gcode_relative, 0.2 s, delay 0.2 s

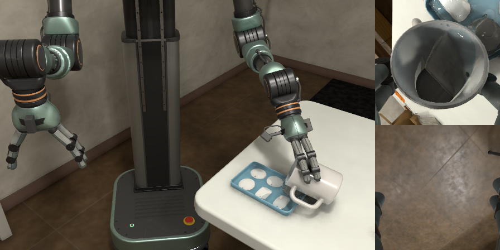R 544 -237 155, 0 0 -100, 0 100 0, 126, tips 0 -75 146, 12 74 147, -12 74 147. L 557 358 74, 67 18 -72, -74 25 -63, 72, tips 0 46 145, 12 -43 147, -12 -43 146. Camera 1181 -3 632, -84 9 -53, 11 99 0

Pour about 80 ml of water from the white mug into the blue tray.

T2 G91 G1 X-0.7 Y-0.8 Z0.0 A1.0 B-0.5 C0.0 S57.2
